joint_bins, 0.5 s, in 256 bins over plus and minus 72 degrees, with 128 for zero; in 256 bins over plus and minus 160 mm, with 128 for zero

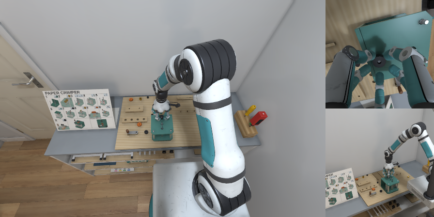R joints -20 32 112 2 40 -94, 506 168 160, -7 0 -100, -39 92 2, 37, tips 0 -27 146, 25 -8 146, 15 21 146, -16 21 146, -25 -8 146. Torso joints 768. Base. Camera 16 185 905, 59 -3 -81, -5 -100 0

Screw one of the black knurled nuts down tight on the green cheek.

128 131 128 128 126 38 60 128 128 128 128 128 128 128 128 128 128 128 128 128 128 128 128 128 128 128
